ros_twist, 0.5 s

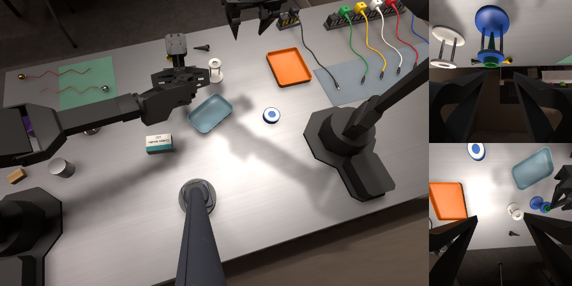R 337 -236 222, 1 6 -100, -4 100 6, 66. L 361 -47 104, 80 -8 -60, 13 99 4, 37. Camera -105 -16 644, 37 -11 -92, -28 -96 0

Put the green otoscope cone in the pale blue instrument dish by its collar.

right_twist: {linear: {x: 0.000, y: 0.000, z: 0.000}, angular: {x: 0.00, y: 0.00, z: 0.00}}
right_gripper: {position: 0.066}
left_twist: {linear: {x: 0.006, y: -0.034, z: 0.002}, angular: {x: -0.06, y: 0.11, z: -0.11}}
left_gripper: {position: 0.037}
